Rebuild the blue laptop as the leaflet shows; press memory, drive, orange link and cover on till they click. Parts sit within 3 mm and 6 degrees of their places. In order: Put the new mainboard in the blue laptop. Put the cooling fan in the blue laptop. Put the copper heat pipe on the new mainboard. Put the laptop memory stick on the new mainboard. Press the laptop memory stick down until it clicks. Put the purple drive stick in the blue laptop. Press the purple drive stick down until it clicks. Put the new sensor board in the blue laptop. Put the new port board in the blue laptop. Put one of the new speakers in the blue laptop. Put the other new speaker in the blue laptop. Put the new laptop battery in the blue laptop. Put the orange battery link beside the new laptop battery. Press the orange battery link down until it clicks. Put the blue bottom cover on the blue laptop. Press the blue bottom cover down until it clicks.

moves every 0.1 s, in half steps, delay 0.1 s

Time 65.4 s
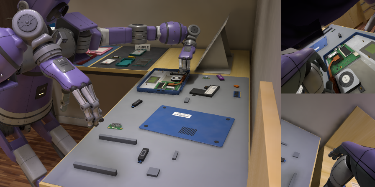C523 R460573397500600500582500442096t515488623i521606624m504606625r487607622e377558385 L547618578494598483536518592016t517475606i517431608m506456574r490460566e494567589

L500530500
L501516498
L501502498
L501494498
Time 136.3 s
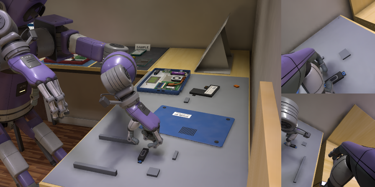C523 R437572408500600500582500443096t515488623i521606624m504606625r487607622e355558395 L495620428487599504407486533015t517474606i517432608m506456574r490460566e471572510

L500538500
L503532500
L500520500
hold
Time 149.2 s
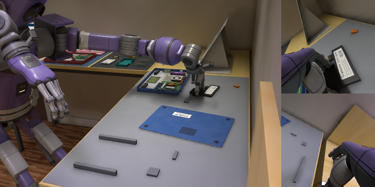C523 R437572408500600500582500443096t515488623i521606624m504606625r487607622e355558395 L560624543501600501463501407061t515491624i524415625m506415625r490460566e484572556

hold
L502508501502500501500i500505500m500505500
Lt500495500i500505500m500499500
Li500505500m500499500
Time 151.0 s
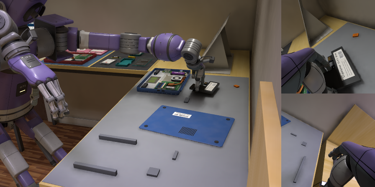C523 R437573408500600500582500443096t515488623i521606624m504606625r487607622e355558395 L560616543500600501463501407046t514486624i524426626m506423625r490460559e485568557

L500488500
hold
Lr500499499
L499498502500502500500
L493496510498518499500
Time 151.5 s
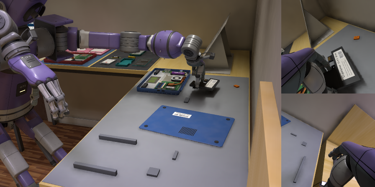C523 R437573408500600500582500443096t515488623i521606624m504606625r487607622e355558395 L560615543500600501463501407046t514486624i524426626m506423625r490458556e485568557

L486494522498536499500e488498591
L478492533500550497500
L473490533498558499500
L472490534498560499500
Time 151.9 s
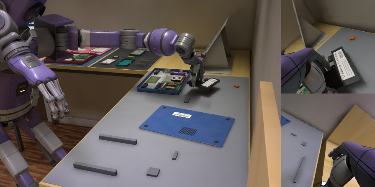C523 R437572408500600500582500443096t515488623i521606624m504606625r487607622e355558395 L556614548502600501438502421046t514486624i524426626m506423625r490458556e481568579

L474490535498560499500
L476492537499560502500
L474494535499560502500
L475494534497560500500
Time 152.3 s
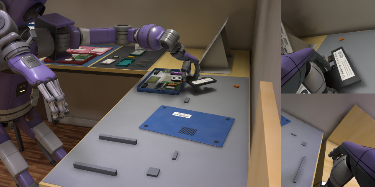C523 R437573408500600500582500443096t515488623i521606624m504606625r487607622e355558395 L551612555501600499410501456046t514486624i524426626m506423625r490458556e471565598

L474492535497560500500
L476494537497560500500
L477496535497560500500
L476496537497562500500
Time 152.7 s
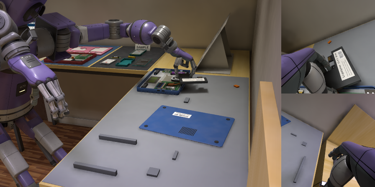C523 R437573408500600500582500443096t515488623i521606624m504606625r487607622e355558395 L545611562501600498400501500046t514486624i524426626m506423625r490458556e459560611

L476498537497560500500
L477498538497560500500t505462490r500499499
L477500535497558500500
L477500535497560500500
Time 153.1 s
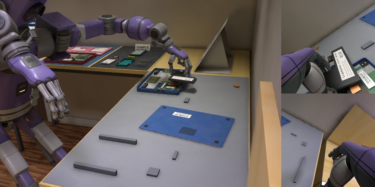C523 R437573408500600500582500443096t515488623i521606624m504606625r487607622e355558395 L540611570499600497410501543046t514486624i524426626m506423625r490457556e452556617

L476500537499562502500
L475502534499562502500
L475502534499562502500
L475504534499562502500
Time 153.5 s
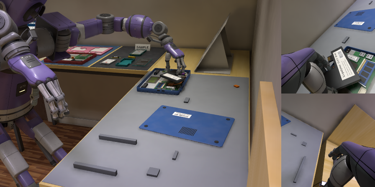C523 R437573408500600500582500443096t515488623i521606624m504606625r487607622e355558395 L534611577497600497438501578046t515486624i524426626m506424625r490457555e452556617

L475504531500560503500
L475506531500560503500
L475506534500562503500
L474508535500562503500
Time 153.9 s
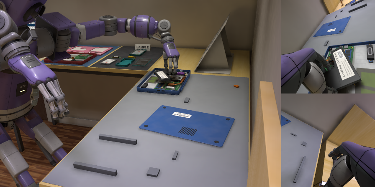C523 R437573408500600500582500443096t515488623i521606624m504606625r487607622e355558395 L529612584495600498478501598046t515486624i524426626m506424625r490457555e458559613

L475510531500560503500
L479520525502546501500
L487530518502532501500
L493524510e514504488
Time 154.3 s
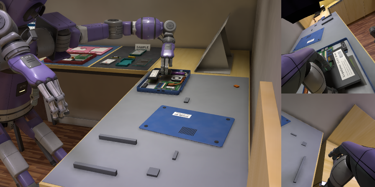C523 R437573408500600500582500443096t515488623i521606624m504606625r487607622e355558395 L524616591494600500515501599046t515486624i524426626m506424625r490457555e463563607

Le506498495
Lt503463490m500515496
hold
L500500500502502501500
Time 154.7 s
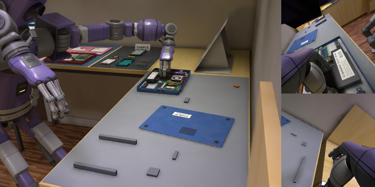C523 R437572408500600500582500443096t515488623i521606624m504606625r487607622e355558395 L524618591494600501520501598046t515486624i524426626m506424625r490457555e464562607

L500502497500504503500
L500506497499504502500
L501508498
L500508500
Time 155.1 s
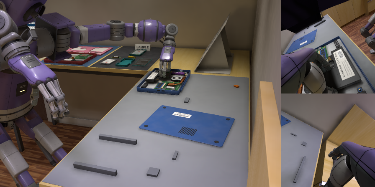C523 R437573408500600500582500443096t515488623i521606624m504606625r487607622e355558395 L524619591493600501522501598046t515486624i524426626m506424625r490457555e465563605

L500508500
L500508500
L500506500
L500504500
